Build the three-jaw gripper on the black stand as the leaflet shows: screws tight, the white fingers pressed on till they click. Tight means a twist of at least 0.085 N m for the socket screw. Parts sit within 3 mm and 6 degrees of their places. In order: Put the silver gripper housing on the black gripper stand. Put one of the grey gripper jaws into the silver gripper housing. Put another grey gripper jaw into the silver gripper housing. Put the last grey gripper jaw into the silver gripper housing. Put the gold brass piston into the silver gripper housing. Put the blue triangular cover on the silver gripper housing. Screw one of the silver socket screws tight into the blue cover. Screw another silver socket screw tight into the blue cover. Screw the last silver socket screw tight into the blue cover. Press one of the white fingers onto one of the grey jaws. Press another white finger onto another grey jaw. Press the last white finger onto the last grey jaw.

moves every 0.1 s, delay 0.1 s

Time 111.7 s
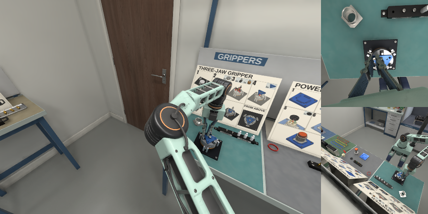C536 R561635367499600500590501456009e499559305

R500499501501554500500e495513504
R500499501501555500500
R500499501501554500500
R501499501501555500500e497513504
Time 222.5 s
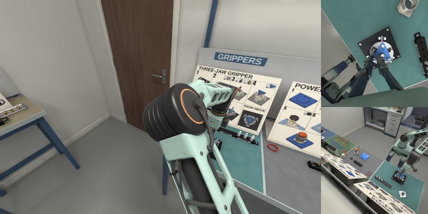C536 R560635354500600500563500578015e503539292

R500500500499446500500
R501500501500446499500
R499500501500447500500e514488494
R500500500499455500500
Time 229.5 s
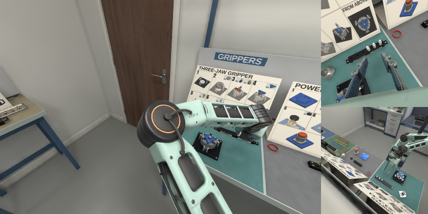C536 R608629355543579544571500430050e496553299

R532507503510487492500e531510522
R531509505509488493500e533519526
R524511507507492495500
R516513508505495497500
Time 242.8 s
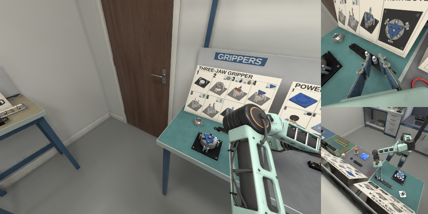C536 R625645369478563575596500528026e559567316

hold
R500500500500500500474
hold
hold
hold
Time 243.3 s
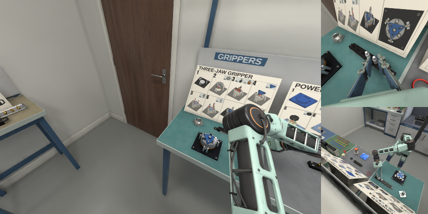C536 R625645369478563575596500528015e559568316

hold
hold
hold
hold
R500491500
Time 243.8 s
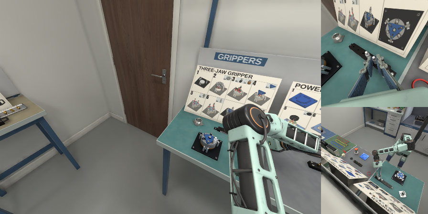C536 R625645369478563575596500528014e559568316

R500482500
R500478500e494492498
R500481501e495493498
R500489501
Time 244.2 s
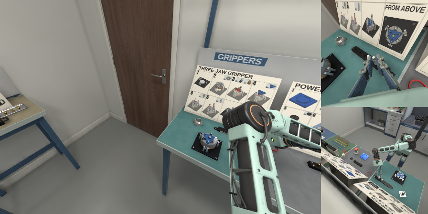C536 R625638369478563574596500528014e558565315

hold
R500500500
hold
hold
hold
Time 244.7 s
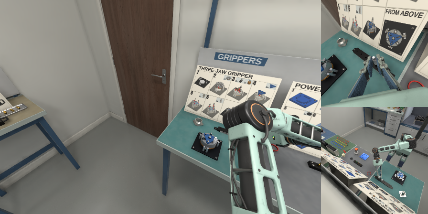C536 R625636369478563575596500528014e557563314

R493493499
R484486497500499500500
R471485495500498500500
R461489494500496500500
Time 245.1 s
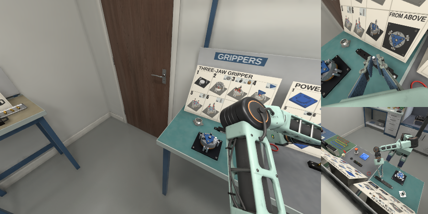C536 R620632369478563575596500529014e554560314

R455492493500495500500
R453493493499495501500e465486494
R452493493499495501500e463487493
R451493492500495500500e463486490
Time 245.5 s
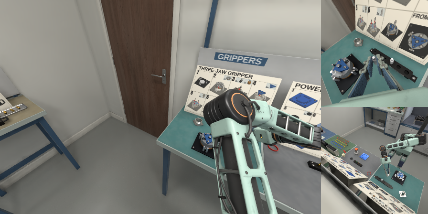C536 R600629366473563573594500534014e539553312

R451493492500495500500e464486487
R451493493500495501500e465486484
R452492493500495501500e466486482
R452493492500495500500e466487481
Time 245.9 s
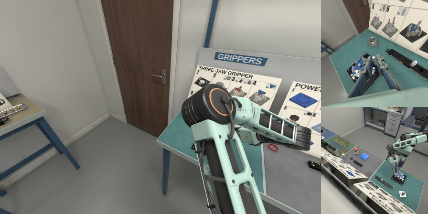C536 R579626362469563571592500540014e523547306

R453494493500495500500e467489480
R459496494500496501500e473492481
R470502496499497501500
R481506497
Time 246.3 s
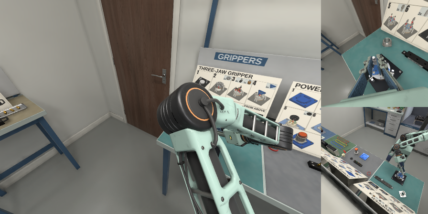C536 R560624359464563569589500546014e508542297

R491505499500498500500
hold
hold
R500504500
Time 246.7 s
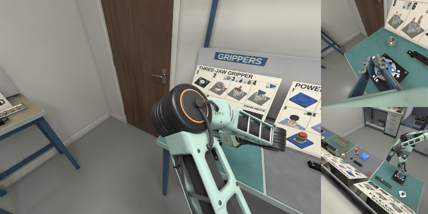C536 R557625359463563568588500548014e505542296

R500508499
R500507499
R501505500
R500504500
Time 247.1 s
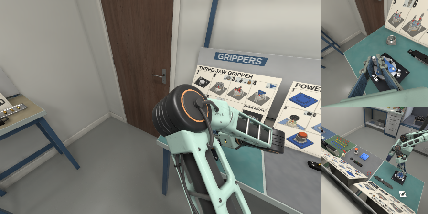C536 R557628358463563568588500548014e506543297

R500504500
hold
hold
hold
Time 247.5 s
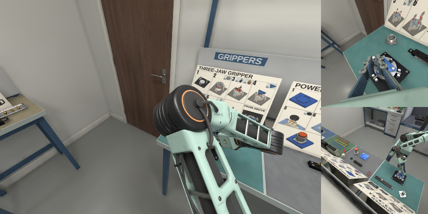C536 R557629359463563568588500548014e506543298

R500503500
R500507500
R500508500
R500506500
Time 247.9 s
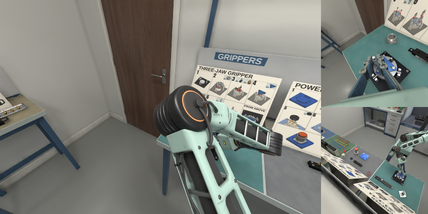C536 R557631358463563568588500548014e506544298

R501505500
R501504500
R500505500
R500506501
